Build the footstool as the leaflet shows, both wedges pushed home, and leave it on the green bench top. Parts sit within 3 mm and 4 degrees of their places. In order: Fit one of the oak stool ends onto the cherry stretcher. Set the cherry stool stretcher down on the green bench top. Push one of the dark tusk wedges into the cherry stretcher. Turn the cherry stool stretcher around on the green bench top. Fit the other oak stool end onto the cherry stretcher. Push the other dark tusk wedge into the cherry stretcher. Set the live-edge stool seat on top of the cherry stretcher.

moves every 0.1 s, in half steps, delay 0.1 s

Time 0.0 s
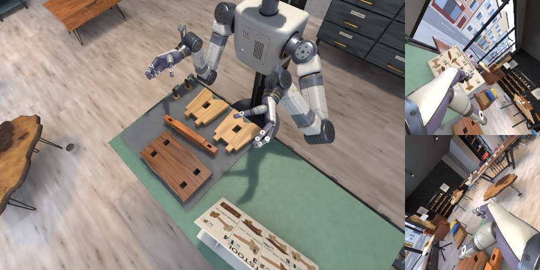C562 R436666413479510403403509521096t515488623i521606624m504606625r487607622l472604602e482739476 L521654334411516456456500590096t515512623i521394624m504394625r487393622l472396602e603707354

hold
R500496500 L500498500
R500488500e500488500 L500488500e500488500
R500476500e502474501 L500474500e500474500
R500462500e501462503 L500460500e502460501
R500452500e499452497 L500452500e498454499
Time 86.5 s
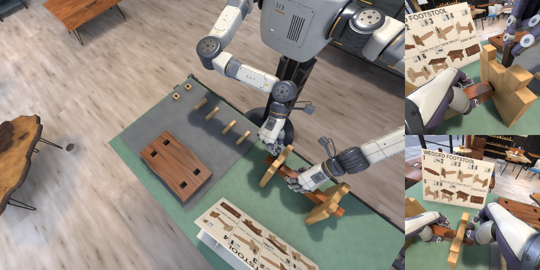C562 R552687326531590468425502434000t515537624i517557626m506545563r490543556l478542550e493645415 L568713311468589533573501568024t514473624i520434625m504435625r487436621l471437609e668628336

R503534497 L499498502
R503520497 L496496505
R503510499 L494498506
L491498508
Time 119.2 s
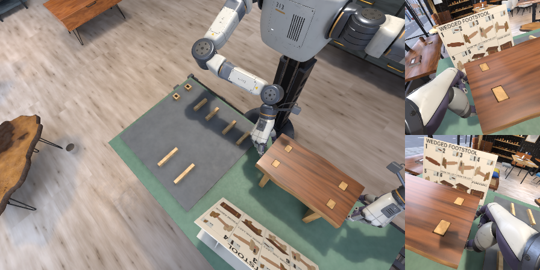C562 R547698333531590470431499427036t517512625i516583625m506544574r490540566l478539559e487653422 L605697279469592525566502575036t509487624i512414625m506457573r490459565l478460558e680626346

R516500490
Rt512502499
R512498495t512500500i502502501 L487512513i503503501l501501501
R503498503t512499500 L496510505t506503501i503502501m500500501r500500501
R493492515t511498500i502502501 L508504496i503501501
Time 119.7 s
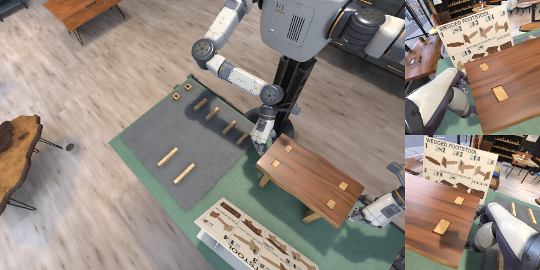C562 R547698333531590470431500427036t518512625i516584626m506544574r490540566l478539559e487653422 L605698278469591526567502574037t511488624i512414625m506457573r490459565l479461559e680626346

R483480526500500500500t509497499i501501500 L521488486t504503500m500500501r500500501l500500501
R478454535t505496499i499500499e466476520 L533460481
R479428539t502497499i498500499e463460517 L542430482
R483412541t494498500i498500500e463452515 L541414484
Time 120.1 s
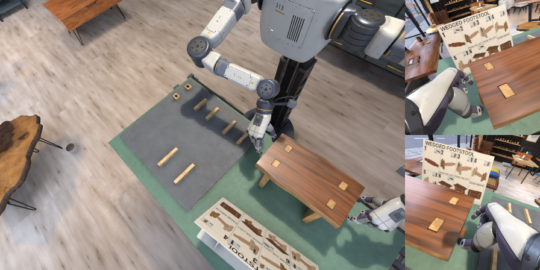C562 R544693338532590470432500427040t527509624i517585625m506544574r490540566l478539559e483652425 L610694276470591528569500573040t515491624i515415626m506457574r490460566l479461560e679626346

R484410537t490499500e468452513 L540410486
R486420531t490500500e475456511 L533420488
R488432525 L528432490
R493450521 L521452492
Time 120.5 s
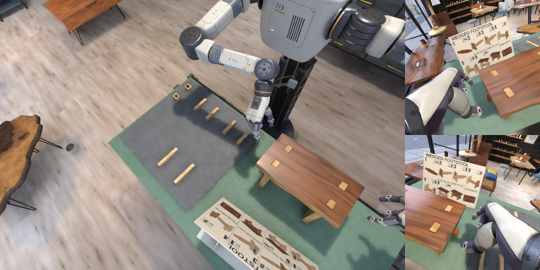C562 R541678344531590470431500427041t518508624i515585626m506544574r490540566l478539559e477643428 L616679273471592528569500573040t515491624i515415626m506457574r490460566l479461560e683626350

R496468513 L515468494
R498484506 L507482498
R499494502
hold
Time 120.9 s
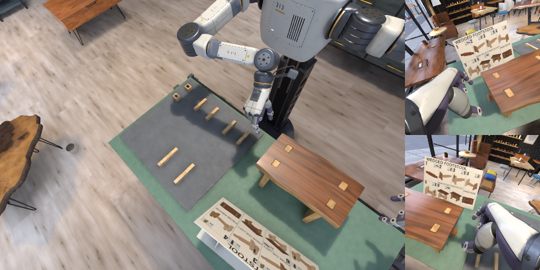C562 R540671347531590470431500427041t516509624i515585626m506544574r490540566l478539559e475639429 L620671272471591528569500573040t515491624i515415626m506457574r490460566l479461560e683626350

hold
hold
R500500500
hold
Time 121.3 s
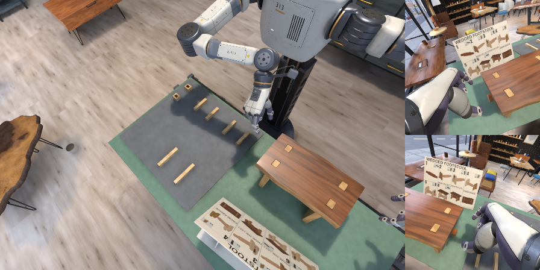C562 R540671348531590470431500427041t516509624i515585626m506544574r490540566l478539559e475639429 L620671272471591528569500573040t515491624i515415626m506457574r490460566l479461560e683626350

hold
hold
hold
hold
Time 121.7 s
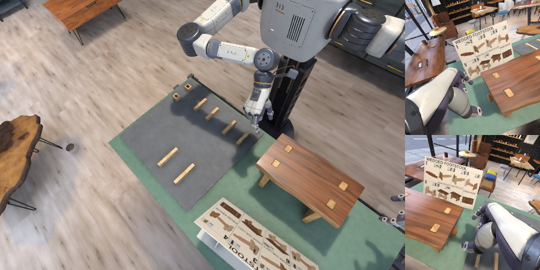C562 R540671348531590470431500427041t516509624i515585626m506544574r490540566l478539559e475639429 L620672272471591528569500573040t515491624i515415626m506457574r490460566l479461560e683626350

done
